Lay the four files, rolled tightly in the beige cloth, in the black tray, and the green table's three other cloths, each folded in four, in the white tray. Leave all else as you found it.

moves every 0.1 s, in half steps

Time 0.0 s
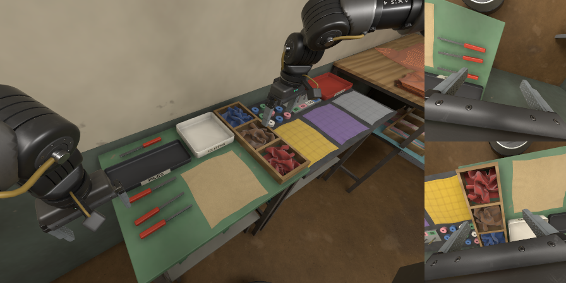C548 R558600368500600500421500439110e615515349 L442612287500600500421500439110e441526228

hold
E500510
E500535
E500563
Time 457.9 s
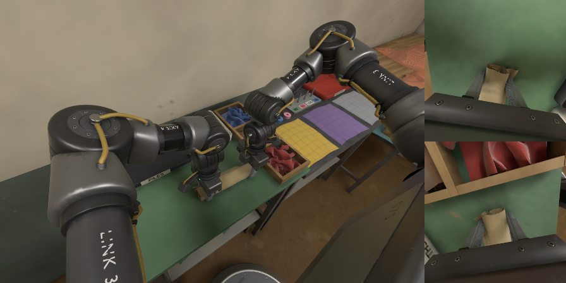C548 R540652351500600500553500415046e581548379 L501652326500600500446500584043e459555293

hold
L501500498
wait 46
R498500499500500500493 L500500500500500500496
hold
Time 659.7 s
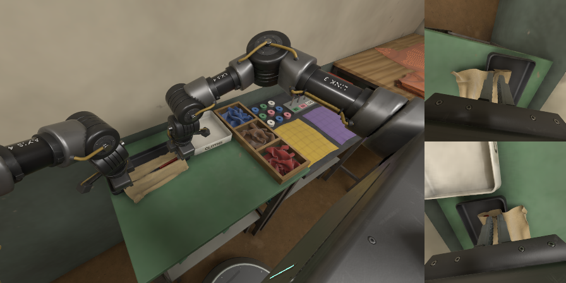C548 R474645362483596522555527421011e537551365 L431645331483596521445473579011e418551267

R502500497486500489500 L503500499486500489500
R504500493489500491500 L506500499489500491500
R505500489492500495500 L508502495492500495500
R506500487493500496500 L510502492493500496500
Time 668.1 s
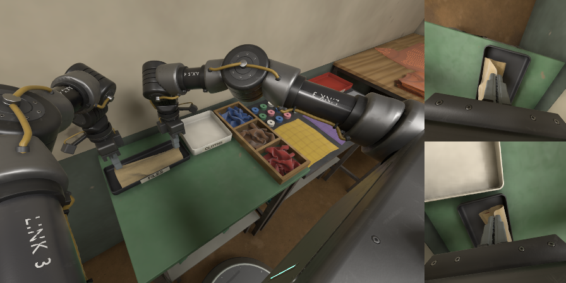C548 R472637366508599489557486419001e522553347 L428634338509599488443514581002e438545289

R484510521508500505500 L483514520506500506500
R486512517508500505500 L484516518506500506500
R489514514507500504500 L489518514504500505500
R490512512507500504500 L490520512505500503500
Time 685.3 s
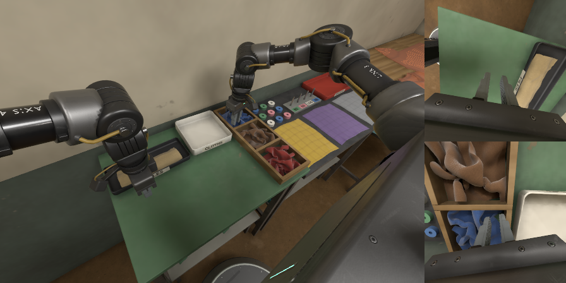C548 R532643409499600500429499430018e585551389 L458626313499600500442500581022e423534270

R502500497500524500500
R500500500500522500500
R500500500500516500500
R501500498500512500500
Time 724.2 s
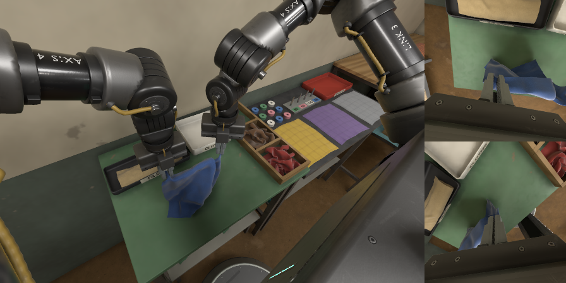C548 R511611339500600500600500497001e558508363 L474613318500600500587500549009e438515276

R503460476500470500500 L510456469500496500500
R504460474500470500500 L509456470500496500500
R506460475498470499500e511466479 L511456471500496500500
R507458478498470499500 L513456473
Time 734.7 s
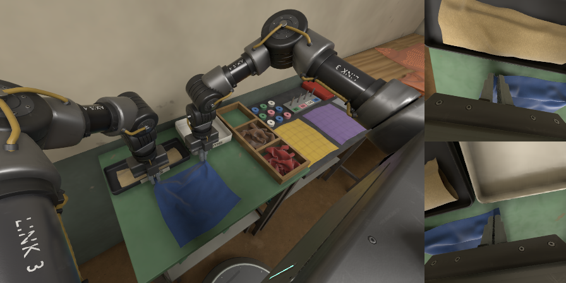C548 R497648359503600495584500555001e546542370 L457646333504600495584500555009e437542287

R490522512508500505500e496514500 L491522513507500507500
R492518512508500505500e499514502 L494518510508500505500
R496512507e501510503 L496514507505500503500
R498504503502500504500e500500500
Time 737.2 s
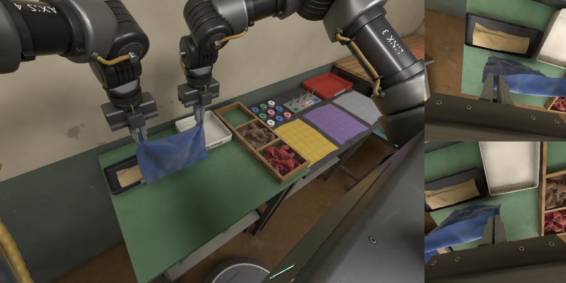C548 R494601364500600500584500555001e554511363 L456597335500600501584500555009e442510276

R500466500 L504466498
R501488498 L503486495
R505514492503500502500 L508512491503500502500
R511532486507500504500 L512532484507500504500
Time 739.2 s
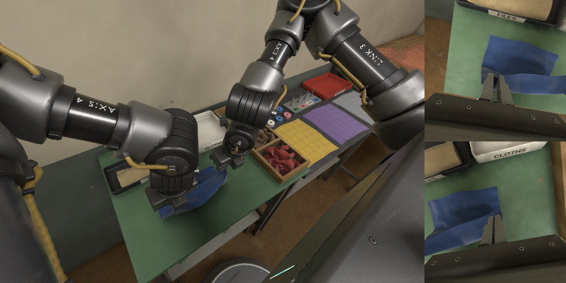C548 R515630337486597519584501555001e547524365 L479627306486597520583501555009e442522284

R525520468498498499500e475510484 L525520468498500499500
R524516470497498498500 L524518470497500498500
R518512476497500498500 L519514474497500498500
R514510483497500498500 L514508483497500498500
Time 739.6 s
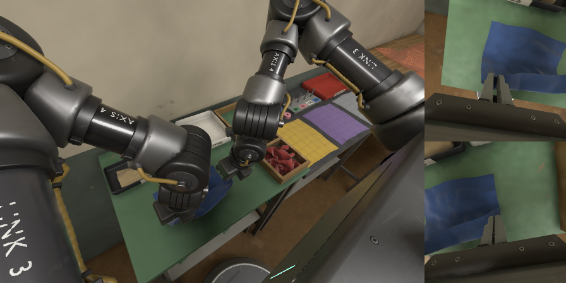C548 R519634331487598517583501555001e542526362 L483631300487597518583501555009e446525288

R508504491 L507504493
hold
L501500498
hold
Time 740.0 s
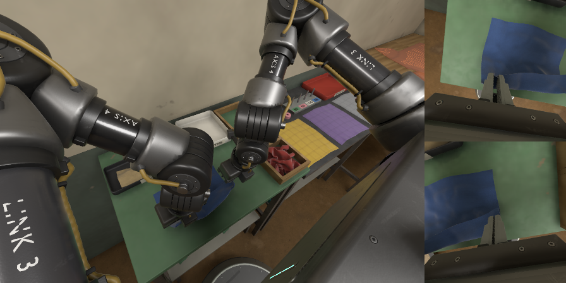C548 R520634329487598516583501555001e542526362 L484632299487598517583501555009e446525289

L499498502498500499500
R495498504496500495500 L492496509493500496500
R491496511491500492500 L486492517490502494500
R485496516486502489500 L479492525488502490500
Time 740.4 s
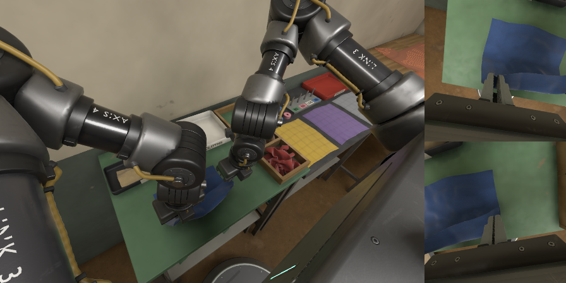C548 R520634330490599513583501555001e544526364 L483631300490599513584501555009e442525286

R483498520485500490500 L476496530486500489500
R483500523487500491500 L475502532486500489500
R483504523489500491500 L475506532489500491500e479510484
R483508523491500492500 L475508532492500495500
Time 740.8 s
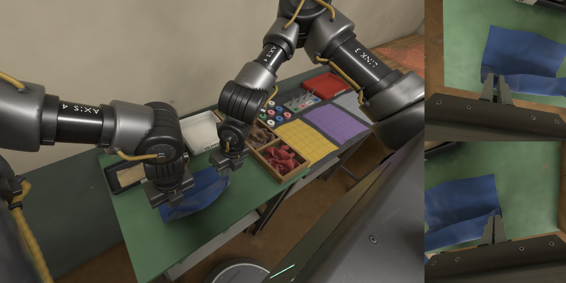C548 R516634335498600504584500555001e550528370 L478631307498600503584500555009e435527280

R484510521492500495500 L476510530493500496500
R484512521493500496500 L479514529495500497500
R484516521 L480518528498500496500
R485518519497500498500 L479522525498500496500
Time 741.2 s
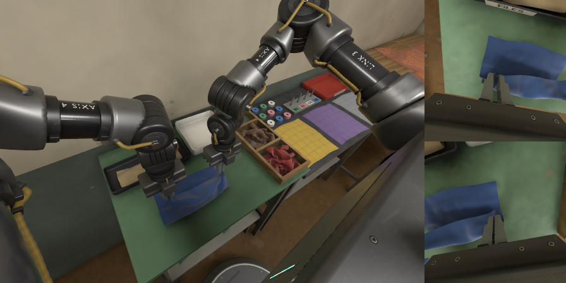C548 R512637340501600499584500555001e551532372 L473634313501600499584500554009e433531280

R486518517 L480524523497500498500
R489516514498500499500 L485522519
R494512510 L490516515
R497506505
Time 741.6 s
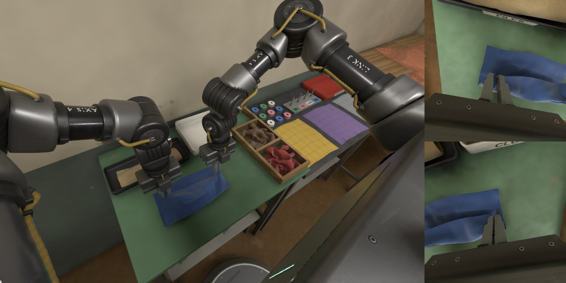C548 R510640343502600497584500555001e551535372 L470638318502600497584500554009e433535282

hold
hold
L498500499
hold
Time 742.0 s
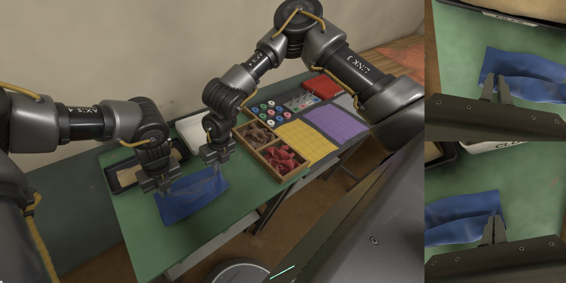C548 R510640343502600497584500555001e551535372 L470638318502600498584500554009e433535282

R498502503 L497504505
R496506507502502501500 L492508509
R494514510 L486516515502500501500
R490518515503502502500 L482522521503500502500
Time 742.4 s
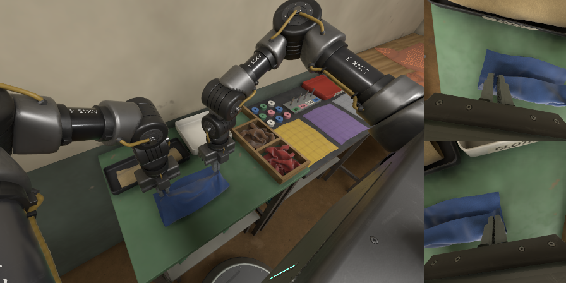C548 R509641344502600498584500554001e550537373 L468640319502600498584500554009e433537282

R489520517503502502500 L480524523503502502500
R490520515503502502500e492510497 L483522520
R492518512 L486520515
R493516507 L490520512502502501500
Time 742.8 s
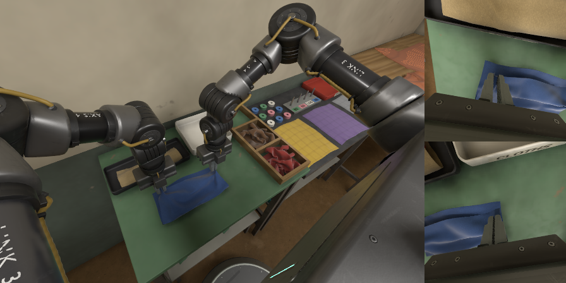C548 R507646347500600500585500553001e549539372 L464645324501600499584500554009e433540284

R493516507500502500500 L492518509
R495516508 L493518507
R497514508500502500500 L493516507
R498512503 L495516504500502500500
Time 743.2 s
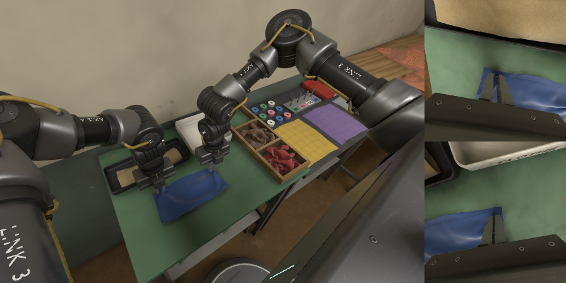C548 R506649349501600500585500552001e548542373 L462649326500600500585500553009e434543285

R499510502 L498514503
R499508502500500500507 L499510502500500500509
R501506503 L500506500e503498502
R503504502500500500513 L498502499500500500510
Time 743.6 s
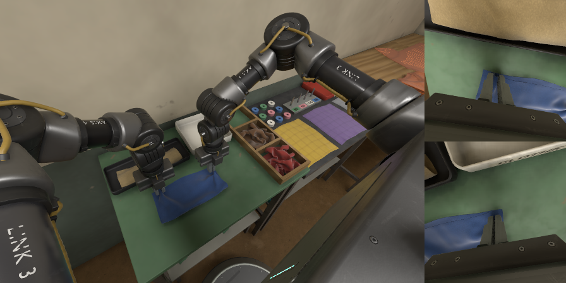C548 R506651349501600500585500552007e548544373 L462652326500600499585500552011e434545286

R506500502 L497500498500500500506
R507498504500500500507 L494500494500500500505
R507500504 L495500492
R505500503 L496500495
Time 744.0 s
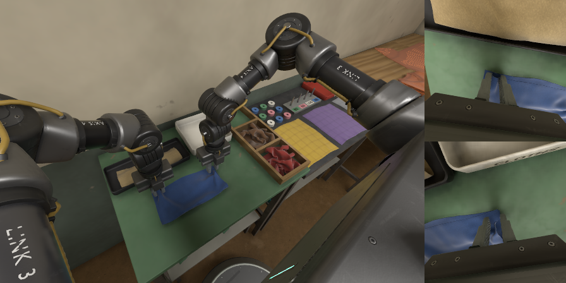C548 R507651350501600500585500552021e549544373 L461652325500600499585500552024e433545285

R504500500
hold
R502500501
hold
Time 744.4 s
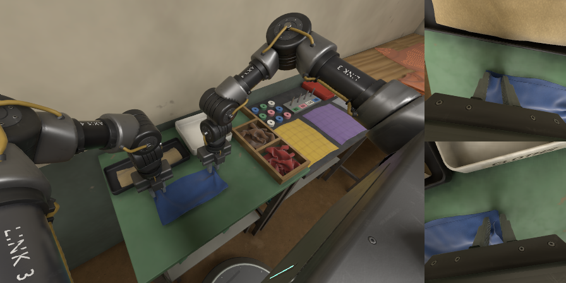C548 R508651350501600500585500552021e550544374 L461652325500600499585500552026e433545285

hold
hold
R503496499502500501500 L498496496
R504490500 L497490493
R507482500 L495482490502500501500
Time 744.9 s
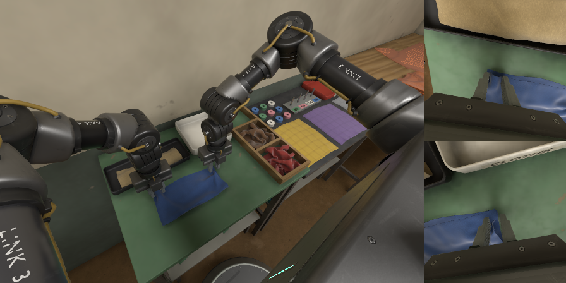C548 R508650351500600500585500552021e550543374 L460650324500600500585500552026e433544284

R505474496500500500503 L491474485
R495462482 L487460475500496500500
R484448466500500500505e483456478 L485448467500494500500
R473438449 L483438460500490500500
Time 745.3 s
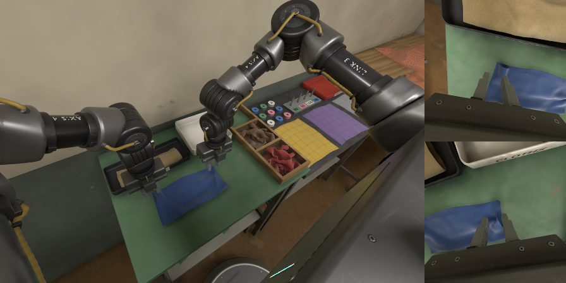C548 R506641346500600500586500552027e550537372 L458641319500600500584500555026e429538278

R467434441500500500503 L483434456500488500500
R470446450 L486446463500490500500
R478460464 L490462475498492499500
R489480484 L495480490498496499500
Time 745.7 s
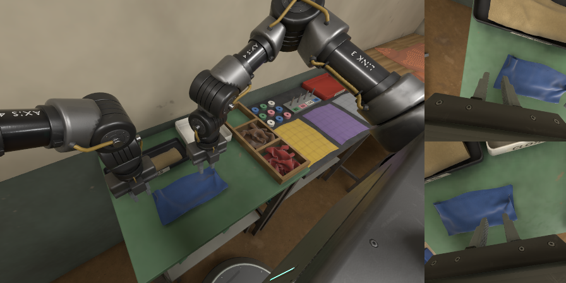C548 R500631336500600501585500552030e545529366 L455631312500600500580500561026e425529270

R496494495
hold
L500500500
R499502497 L499500497
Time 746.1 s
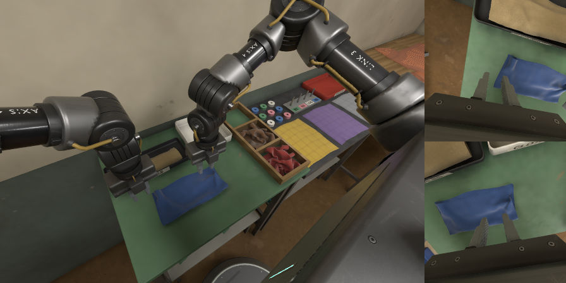C548 R500630336500600500585500552030e544528365 L455631312500600500580500561026e424529269

R491508492 L495496490500498500500
R482518484 L487492482500496500500
R471532472500498500500 L477488469500494500500e485482467
R463542465 L469486459500492500500e480484457
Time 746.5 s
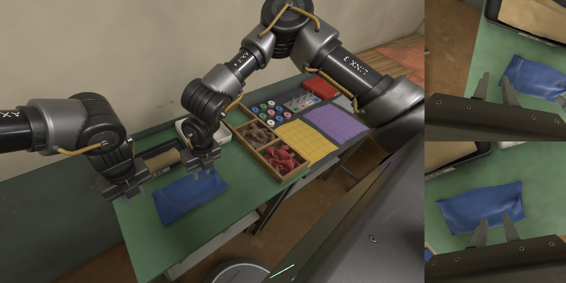C548 R496635332500600500585500553030e539532362 L451629307500600500577500563026e422527265

R464544467 L470486457500490500500e479490455
R470542473 L474488459500488500500e479492455
R479536482 L478490464500488500500
R486530489 L482492469498488499500
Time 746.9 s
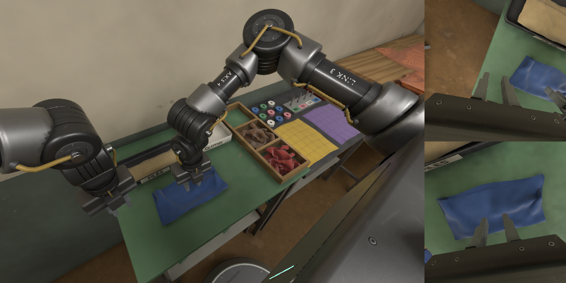C548 R490644327500600500585500553030e532539357 L445626299500600501572500570026e418525255

R493528493 L486494474498490499500
R494526494 L490496479499490502500
R498524496 L492498483499492502500
R500520500 L495498490500492500500
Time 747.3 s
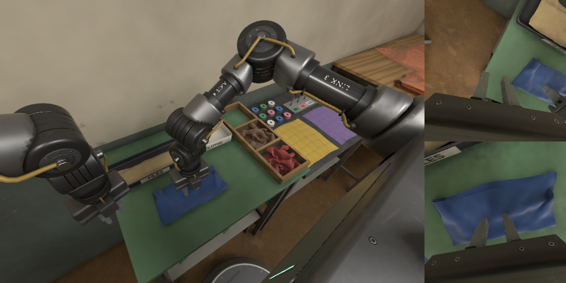C548 R489649326500600500585500553030e529544356 L443626295500600500567500574026e416525251

R502516501 L496498495
R500514500 L499498497500496500500
hold
L500500500
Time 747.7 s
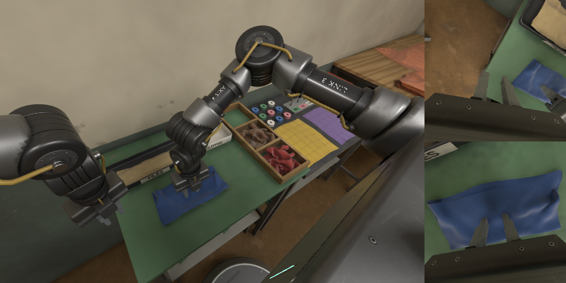C548 R489652326500600500585500553030e529546356 L443625294500600500565500576026e415525249

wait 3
R502502501
R502504501
R500506500
R500506500
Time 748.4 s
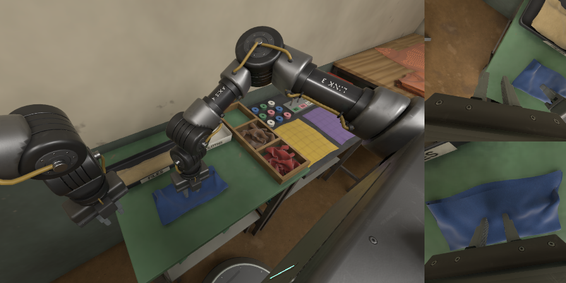C548 R489652326500600500585500553030e529547356 L443626294500600500565500576026e415525249

R500506500
R500506500500500500496
hold
hold
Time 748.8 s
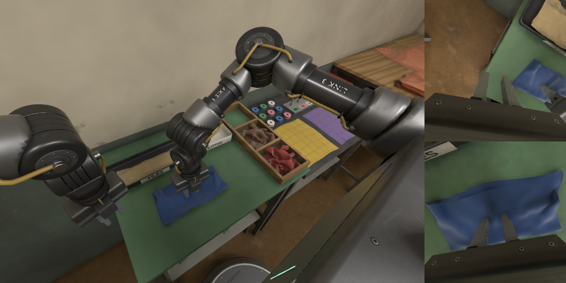C548 R489652326500600500585500553026e529547356 L443626294500600500565500576026e415525249

hold
R500506500500500500496
hold
R500506500500500500496
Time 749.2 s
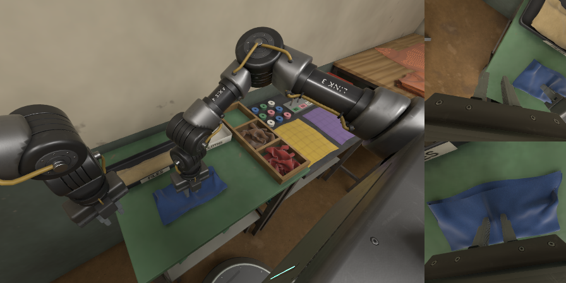C548 R489652326500600500585500553020e529547356 L443626294500600500565500576026e415525249

hold
R502506501500500500496
hold
R502506501498500499495
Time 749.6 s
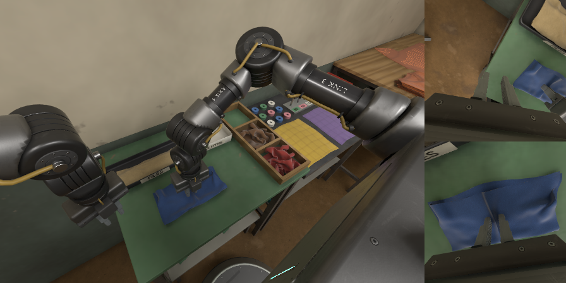C548 R489652326499600500585500553012e529547356 L443626294500600500565500576026e415525249

hold
R500504500500500500497
R500506500
R501506498500500500495
